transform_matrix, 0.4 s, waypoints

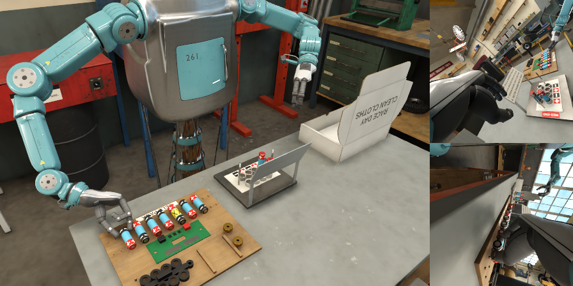R 378 -458 884, 82 1 -57, 6 99 9, 11, tips 14 28 124, 15 65 126, 6 44 74. L 415 165 1084, 24 -31 -92, -56 73 -39, 30, tips 15 -24 124, 24 -69 125, 6 -69 125. Base. Camera 994 -622 1557, -66 51 -55, 61 79 0
right matrix: -0.570 0.057 0.820 0.378 0.109 0.994 0.007 -0.458 -0.815 0.093 -0.573 0.884; gripper: 0.011; thumb: 0.014 0.028 0.124; index: 0.015 0.065 0.126; middle: 0.006 0.044 0.074
left matrix: -0.791 -0.564 0.235 0.415 -0.611 0.730 -0.306 0.165 0.001 -0.386 -0.922 1.084; gripper: 0.030; thumb: 0.015 -0.024 0.124; index: 0.024 -0.069 0.125; middle: 0.006 -0.069 0.125
base: 0.000 0.000 0.000

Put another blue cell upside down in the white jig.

right matrix: -0.567 0.062 0.821 0.378 0.116 0.993 0.005 -0.458 -0.815 0.098 -0.571 0.883; gripper: 0.000; thumb: 0.016 0.034 0.124; index: 0.016 0.059 0.125
left matrix: -0.786 -0.569 0.242 0.414 -0.618 0.722 -0.311 0.164 0.002 -0.394 -0.919 1.085; middle: 0.006 -0.068 0.125
base: 0.000 -0.001 0.000
